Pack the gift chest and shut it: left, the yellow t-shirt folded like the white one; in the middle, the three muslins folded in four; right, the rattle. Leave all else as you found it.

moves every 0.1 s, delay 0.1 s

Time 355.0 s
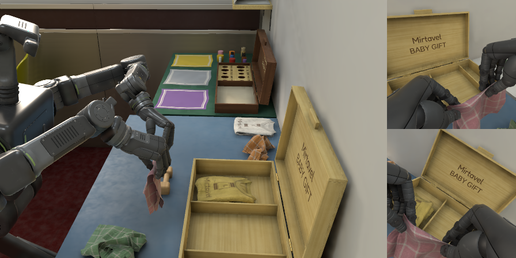C528 R469640452515597519599484503000t517534626i521549625m503550626r487547622l473549610e396602374 L467643476494581441403510523000t518456625i526443627m502453625r487453622l472451609e438619588

R498500495
hold
hold
hold
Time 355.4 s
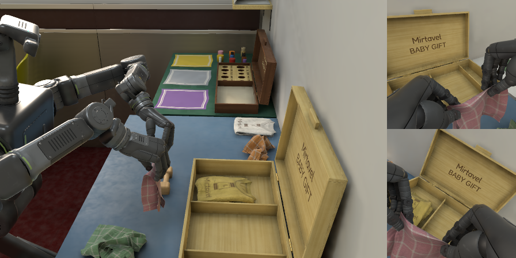C528 R469640451515597520599484502000t517534626i521549625m503550626r487547622l473549610e395602373 L467643476494581441403509524000t518456625i526443627m502453625r487453622l472451609e438619588

hold
hold
hold
hold
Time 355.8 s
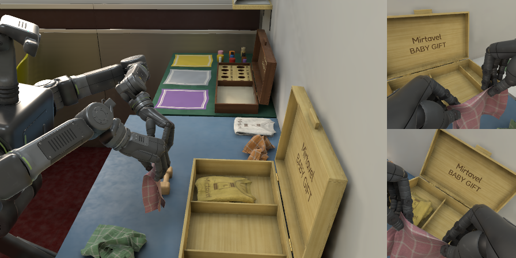C528 R469640451515597520599484502000t517534626i521549625m503550626r487547622l473549610e395602373 L467643476494581441403509524000t518456625i526443627m502453625r487453622l472451609e438619588

hold
hold
hold
hold
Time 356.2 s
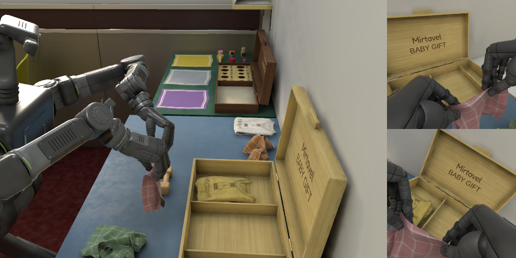C528 R469640451515597520599484502000t517534626i521549625m503550626r487547622l473549610e395602373 L467643476494581441403509524000t518456625i526443627m502453625r487453622l472451609e438619588

hold
hold
hold
hold
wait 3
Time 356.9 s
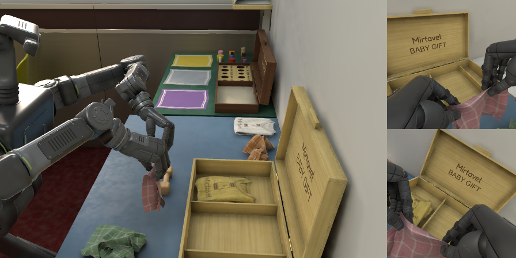C528 R469640451515597520599484502000t517534626i521549625m503550626r487547622l473549610e395602373 L467643476494581441403509524000t518456625i526443627m502453625r487453622l472451609e438619588

hold
R499499500t498510497i499495498
R499499501t499520494i499490496m501496498
Rt501530488i498484493m501493496
R499499501t502537482i497480490m501490494
R499499501
Rm502491495
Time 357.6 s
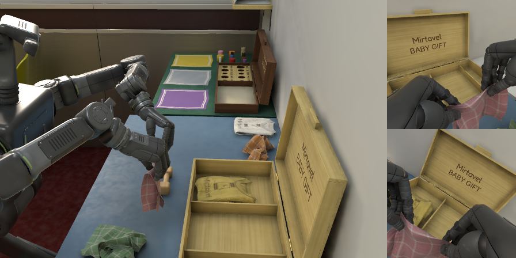C528 R469640451515597520599484502000t517536625i522551626m502548625r487547622l473549610e395602374 L467643476494581441403509523000t518456625i526443627m502453625r487453622l472451609e438619588

hold
hold
hold
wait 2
R498500497 L499499498501502499500
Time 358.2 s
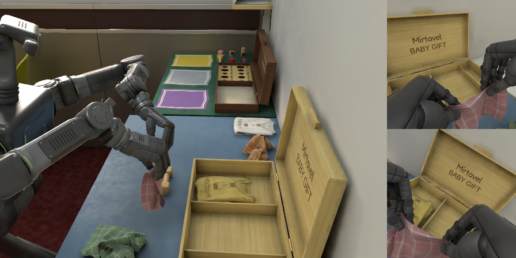C528 R469640451515597520599484502000t518536625i522551626m505549625r487547622l473549610e395602374 L467643476494581441403509523000t518456625i526443627m502453625r487453622l472451609e438619588

R498500494 L499499494503504497500
R498501489499498500500 L499498489506506496500
R499502485499497500500 L500498485509509494500
R499503481498497500500 L501499480510511493500
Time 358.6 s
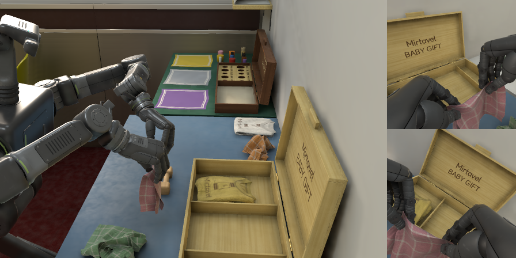C528 R468641447514597519599484504000t518536625i522551626m505549625r487547622l473549610e392604371 L467643472493585448406512533000t518456625i526443627m502453625r487453622l472451609e440616583

R499504480498497500500e487506491 L502501478511512492500e507486475
R500505480498497500500 L503502479511512493500e506487474
R501505482499497500500 L504502482510511493500
R502507485499498500500 L506504485508510494500
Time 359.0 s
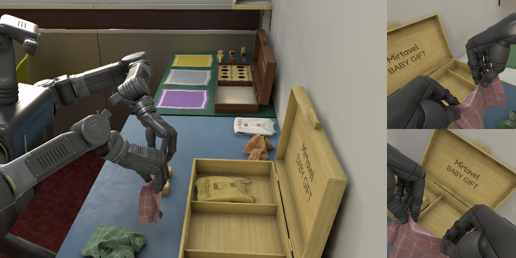C528 R469643440514597518598485508000t518536625i522551626m505549625r487547622l473549610e388606368 L469644464494592462413514548000t518456625i526443627m502453625r487453622l472451609e442612574

R503507488499498500500 L508504488506508495500
R504507491 L509504492505505497500
R506507494499499500500 L510505495503503497500
R509508497 L513507497501502498500
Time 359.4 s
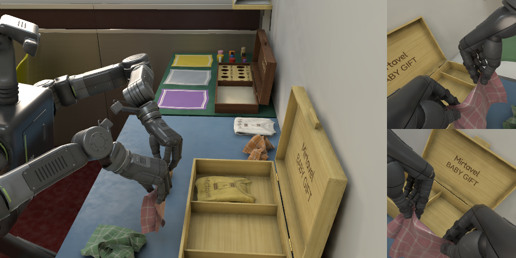C528 R471647434513598517598485511000t518536625i522551626m505549625r487547622l473549610e386610366 L473647459497596471420515558000t518455625i526443627m502454625r487453622l472451609e444612566

R513510499 L517508499
R520511499 L522510500
R525512498 L525512500
R527513498 L527513500
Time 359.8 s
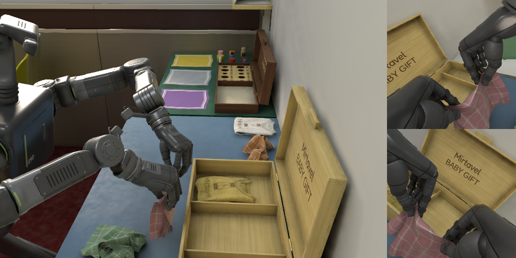C528 R477651434513598517598485511000t518536625i522551626m505549625r487547622l473549610e389611367 L480651458497596471421515559000t518455625i526443627m502454625r487453622l472451609e445615564

R528512498 L527512500e503508490
R527510498e518500510 L527510500
R526509498e517499510 L526508500500500499500
R525507498500500498500 L526508500499500498500
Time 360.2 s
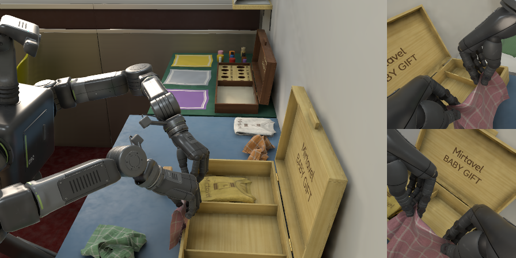C528 R490656433513598517598485511000t518536625i522551626m505549625r487547622l473549610e398611372 L493656457497596471421515559000t518455625i526443627m502454625r487453622l472451609e446619559

R525508498500500497500 L526508499498500497500
R525508498500500496500 L526508500
R525508498 L525508500498500497500
R524510498500500497500 L524509500
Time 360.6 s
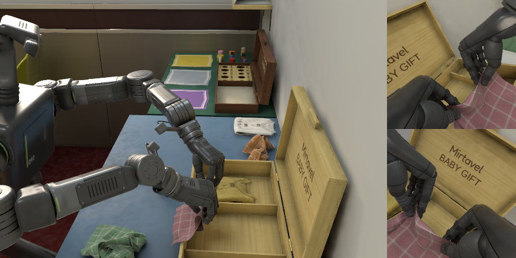C528 R500660432516597517598482511000t518536625i522551626m505549625r487547622l473549610e403613375 L502660456499595469421518559000t518455625i526443627m502454625r487453622l472451609e447623556

R524511498500500497500 L524511500498500497500
R523512498499500497500 L523512500
R522513499500500497500 L522513501498499498500
R519512499500500497500 L520512501498499498500
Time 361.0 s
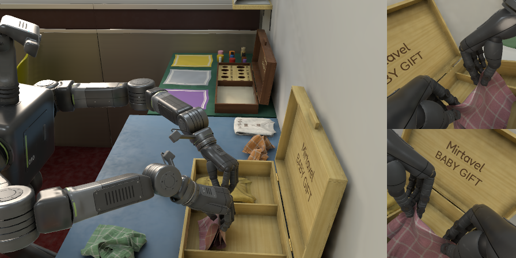C528 R511666431520596518597478511000t518536625i522551626m505549625r487547622l473549610e410617380 L513666455502594467422522558000t518455625i526443627m502454625r487453622l472451609e448630549

R516510499 L517510501499500497500
R511507499500500498500 L512507501
R507505500 L507505501499500499500
R503502500 L503502502
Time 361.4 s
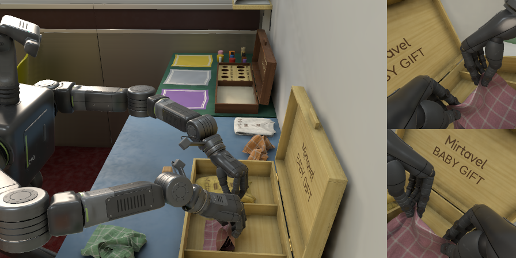C528 R517670430522596518596476511000t518536625i522551626m505549625r487547622l473549610e413620382 L519670454504594466422524558000t518455625i526443627m502454625r487453622l472451609e447633545

R501500501 L501500503
hold
hold
hold
R501500501499501499500 L501500502
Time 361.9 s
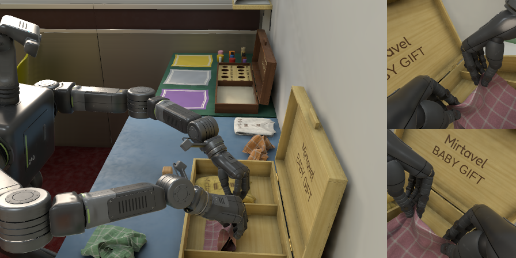C528 R517670430522596518596476511000t518536625i522551626m505549625r487547622l473549610e414620382 L520670454504594465422525558000t518455625i526443627m502454625r487453622l472451609e447634545

R503502501 L504502502500500499500
R506506501499501498500 L507505502
R509508501499502498500e508503508 L509507501499499498500
R512511500499502497500e510504510 L512510501498499497500
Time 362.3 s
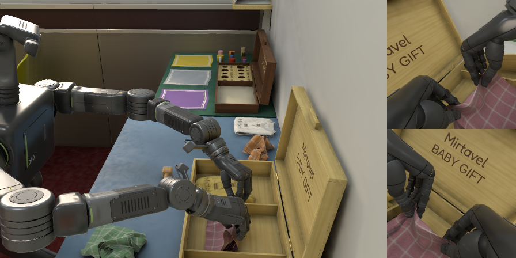C528 R520673430524596517596474509000t518536625i522551626m505549625r487547622l473549610e415621384 L522672454505594465422526557000t518455625i526443627m502454625r487453622l472451609e447635542

R515511500498502496500 L514511501498500497500
R515513500499501496500 L515512501498500497500
R515512500499501496500 L515512500498500497500
R513510499500500496500 L513510501498500497500
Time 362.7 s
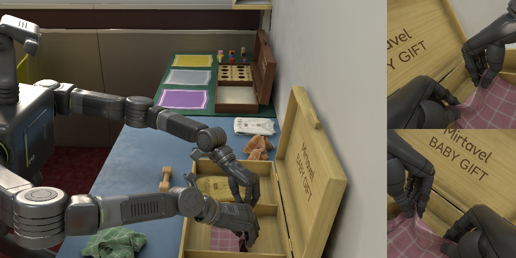C528 R527678430530594515595469508000t518536625i522551626m505549625r487547622l473549610e419624388 L530678454509592462423531557000t518455625i526443627m502454625r487453622l472451609e445640534

R511508500500500497500 L511508501498500497500
R508505500500500498500 L508505502
R504503500500500498500 L503504502499500498500
R501500500 L500501502t501471486i493522491l500502499
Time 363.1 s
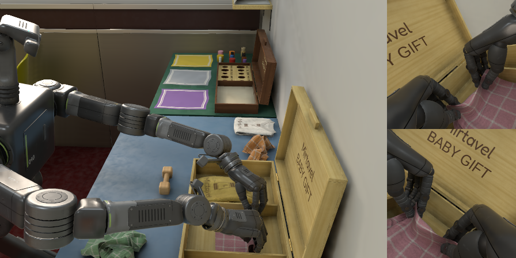C528 R531681429532593515594466508000t518536625i522551626m505549625r487547622l473549610e421627390 L534681453511591461424534556000t518455625i526443627m502454625r487453622l473451609e443640525

Lt501469484i493523490
Rt501533485i497480491 Lt501468483i492523490
R499499500t500530487i497482492m500492496 Lt503472484
Rt501532485i497480491 Lt504472485
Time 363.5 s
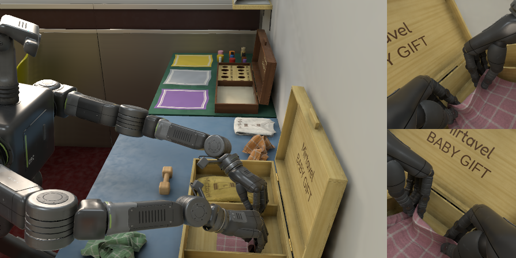C528 R532681430533593515593465508000t518537625i521551626m505549625r487547622l473549610e422627391 L534681453512591460425535556000t514451623i524440628m504459622r487453622l473452609e442640522

Rt502535483i497478490m500491495 Li496527489
hold
Rt501535483l499500500 Lt505474486
R500499501499502499500t500526489i497486494m499496497r500504500l499504500 L498497503500500497500t504484491i498521492m500498500r500497500l499497501
R501499501499504498500t498509496i499500499m499506499r500507500l498511501 L498497502499501495500t502503499i499507497m500488503r500493500l498490501
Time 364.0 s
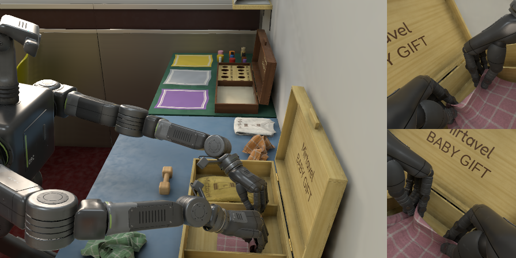C528 R532681429534593515593465507000t518537625i521551626m505549625r487548621l473550609e422627391 L534681453514591460425536556000t514450623i523439628m504458622r487452622l473452609e442641524

R501499502499503498500t497496499i500504498m500511500r500511500l499514500 L497498502499501496500t501517502i498499498m500482504r500489500l499487501
Rt498493499i502512500m500512500r501507500 Lt500519502i497496498m500482504r501492500
Rt497492500i501511499r500509500 Lt499519502i498498498m500487502r500492500l500494500
Rt499496500i501507500m500503500l501503500 Lt499507500i499499499l500495499
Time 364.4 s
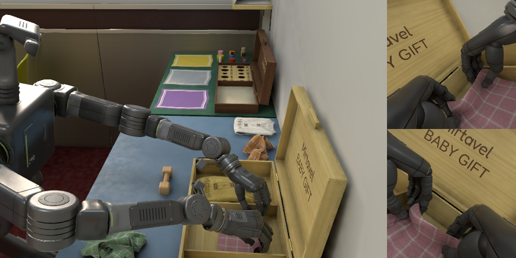C528 R533681429536592513593463505012t515533624i521560625m504561625r488557621l472563609e422628391 L534681453516590460427538556012t515466624i521437626m504441625r488442622l472439610e443642528

Ri500501500 Lt500501500i500501500
Rt500502500i500501500r500499500l500499500 Lt500498500l500498500
Rt501507499i499498500m500499500r500496500l500496500 Lt500498500r500499500
Rt501513497i499495499m500497499
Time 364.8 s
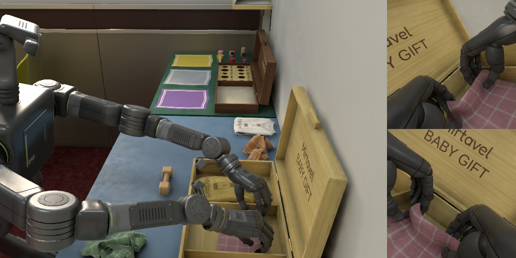C528 R532681429536592513593463505015t515533624i521564625m504562625r487561621l473563610e422628391 L534681453516590460427539557017t515469624i521437626m504438625r487438622l472435609e443642528

Rt502515495i500493498m500496499
Rt501509497r500499500l500499500
Rt500501500i500499500m500499500r500499500l500499500
Rt500497501i500500501
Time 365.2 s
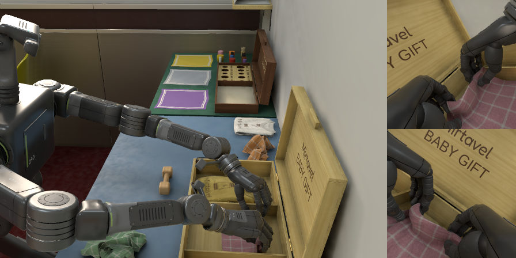C528 R532681429536592513593463505002t516542622i521560625m504559624r487558621l473560610e422628391 L534681453516590460427539557016t515469624i521437626m504438625r487437622l472435609e443642528

Rt500496502i500501501r500499500l500499500
Rt499495502m500501501r500499500l500498500
Ri500501500r500499500
Rr500498500
Rm500499500
Rt500499501
hold
R499498502500500499500l500499500 L498498502500500499500
R501499502500501498500r500499500 L499499501498501497500
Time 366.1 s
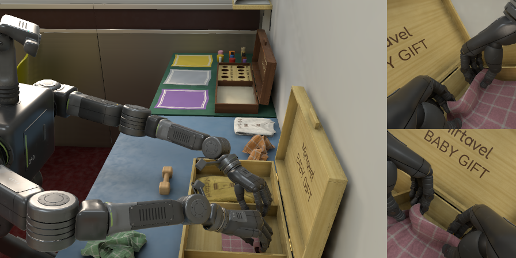C528 R533681430536592513593463505009t515536624i521561625m504559625r487555621l473558610e422628391 L534681453517590460427539557016t515469624i521437626m504438625r487437622l472435609e443642528

R504501501500502497500 L501499501497501494500
R506501501500502496500 L502500501497501493500
R506501501500502495500l499499500 L502500501497500493500e500504501
R506500501501502495500 L501500500497500494500
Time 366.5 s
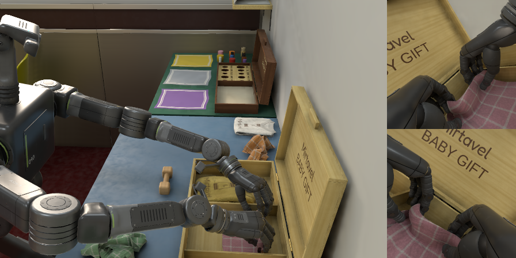C528 R535682430541590512591458502009t515536624i521561625m504559625r487555621l473557610e422632392 L536681452524587456432547556016t515469624i521437626m504438625r487437622l472435609e443645529

R506502501501502496500 L502499500497501493500
R506501502500502496500 L501499500496501493500
R506500502500501496500 L501500501497500494500
R503499501500501497500 L500499502
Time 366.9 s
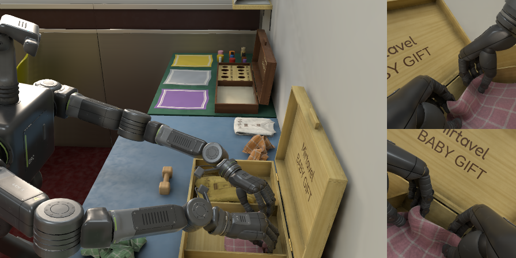C528 R538683430546588512589454500009t515536624i521561625m504559625r487555621l472556610e423635393 L538682452531582452436555554016t515469624i521437626m504438625r487437622l472435609e442647528

R500499501
hold
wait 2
R499498501 Lt500501500l500499500
R499496501t500499500i500501500m500501500r500502500l500502500 L498495501t500506500i500494500m500494500r500494500l500494500
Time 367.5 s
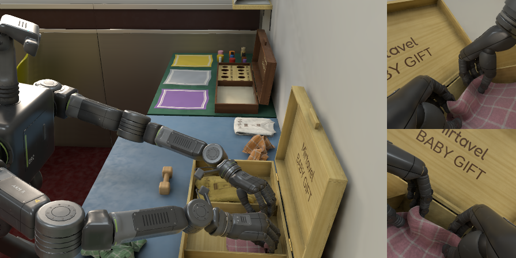C528 R539683430548587512588452499009t515536624i521561625m504559625r487555621l472556610e423637393 L539682452532582452437556554016t515469624i521437626m504437625r487437622l472435609e442648527

R499492501t500494500i500504500m500505500r500508501l500507500 L498491501t500508500i500493500m500493500r500492500l500493500
R499486501499500500500t500489500i500508500m500509500r501508500l500512500 L498486501499501500500t500506500m500494500e503491502
R499481501t500489500i500508500m500509500r500512500l500508500 L498482503e504489507
R499476501r500509500l501508500 L498476505l500499500e506489513
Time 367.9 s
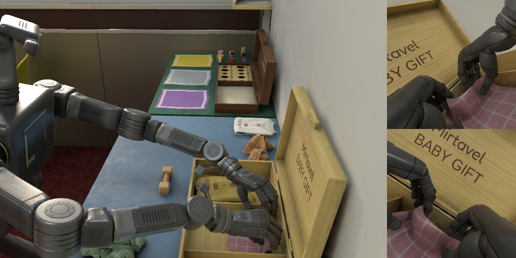C528 R539678430548587512588452499026t515527625i521568625m504567625r488564622l472567610e423634393 L539677451532581451438557554031t515476624i521431626m504431625r487429622l472428609e443644528

R498473500l500506500 L496473506
R497474501 L494475507
R496477502r500501500 L494477508
R494480502500500501500 L492479508
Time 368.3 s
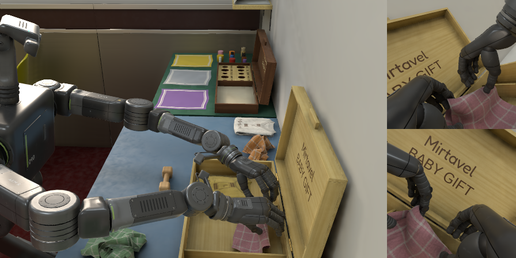C528 R538668430548587511588452499031t515524624i521570625m504570625r487570622l472573610e422628392 L538667454532581451438557554031t515476624i521430626m504430625r487429622l473428609e446639537

R491482502499500502500 L490481509501499501500
R488482502499500503500e496483497 L488481510502499501500
R485483502499501504500 L486482511502499501500
R482483503499501505500 L483482512502498502500
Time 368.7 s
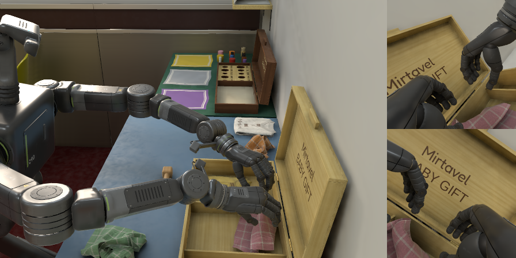C528 R535662430545589511589455500031t515524624i521570625m504570625r487570622l472573610e421623390 L535661457532583453437555554031t515476624i521430626m504430625r487429622l473428609e447632545

R479486504499501506500 L481484513503498503500
R476486503499501507500 L480485514504498503500
R473487503498501508500 L478487515504497504500e495470518
R471488504498501509500 L475488516504497504500e495474518
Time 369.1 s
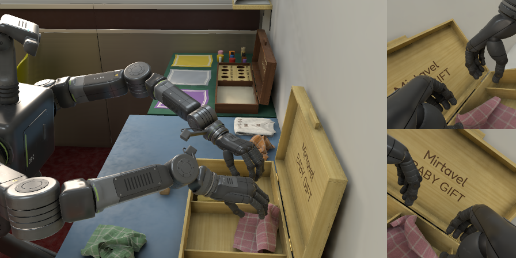C528 R526657431537593508593463499031t515524624i521570625m504570625r487570622l472573610e417617387 L528655462530586458433550555031t515476624i521430626m504430625r487429622l473428609e446616553

R470491504498502510500 L475489516505497504500e493476517
R471493505498502509500 L476490515505497504500
R474496504499501508500 L478493513504497504500
R480497503499501506500 L483497510503498503500
